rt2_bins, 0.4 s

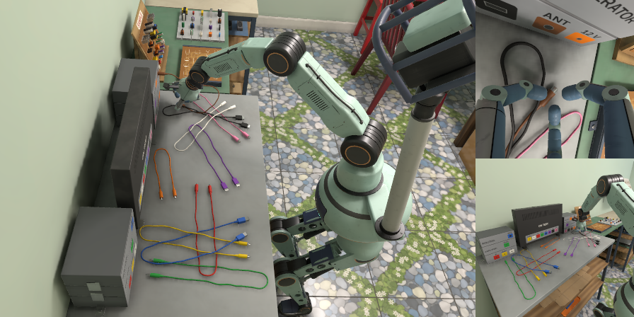R 560 -397 23, 33 -37 -87, -34 -91 25, 24, tips 0 -20 133, 17 10 132, -17 10 133. Base. Camera 481 931 1123, -9 -68 -73, -100 4 9

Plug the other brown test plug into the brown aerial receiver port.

0 130 127 116 128 127 128 212 128 128 128 128 128 128 128 128 128 128 128 128
